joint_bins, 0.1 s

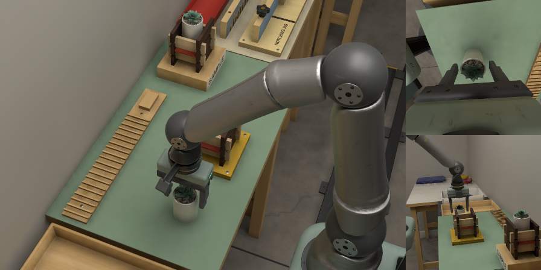R joints 9 8 11 129 -3 43 -86, 402 7 70, 0 0 -100, 100 -1 0, 74. Torso joints 457. Camera 113 688 1135, 23 -61 -76, -93 -37 2

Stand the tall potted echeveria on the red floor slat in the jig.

128 128 128 128 128 128 128 167 128
